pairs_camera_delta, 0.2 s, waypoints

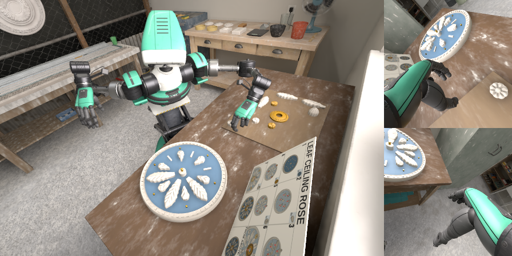R -432 -52 805, 11 71 69, 11 69 -72, 96, tips 15 -12 123, 21 106 124, 4 107 126, -12 107 121, -28 104 102. L 237 -14 861, 10 73 68, 76 -50 42, 52, tips 15 -13 125, 24 -80 126, 6 -80 125, -10 -40 66, -22 -39 59. Base. Camera 1486, -10 -73 -68

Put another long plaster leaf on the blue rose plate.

R: position x=+0 y=+0 z=+0 thumb thumb_x=+0 thumb_y=+0 thumb_z=+0 index index_x=+0 index_y=+0 index_z=+0 middle middle_x=+0 middle_y=+0 middle_z=+0 ring ring_x=+0 ring_y=+0 ring_z=+0 little little_x=+0 little_y=-1 little_z=+0 | L: position x=+39 y=-27 z=+24 rotation rx=+0.3 ry=-0.9 rz=-1.3 grip=+1 thumb thumb_x=+0 thumb_y=+0 thumb_z=+0 index index_x=+0 index_y=+0 index_z=+0 middle middle_x=+0 middle_y=+0 middle_z=+0 ring ring_x=+0 ring_y=+0 ring_z=+0 little little_x=+0 little_y=+0 little_z=+0 | base forward=+0 left=+0 turn_left=+0.0
